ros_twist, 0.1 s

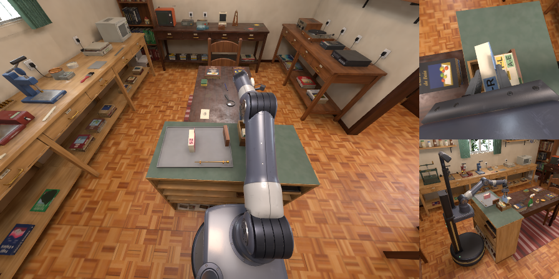R 673 -106 1039, -17 -52 -84, -98 -3 22, 33. Base. Head 1 51. Camera 18 155 1598, 62 1 -78, 2 -100 0

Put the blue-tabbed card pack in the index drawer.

twist: {linear: {x: -0.004, y: 0.001, z: -0.023}, angular: {x: 0.00, y: 0.00, z: 0.00}}
gripper: {position: 0.023}
cmd_vel: {linear: {x: 0.000, y: 0.000}, angular: {z: 0.00}}
head: {pan: 0.00, tilt: 0.00}
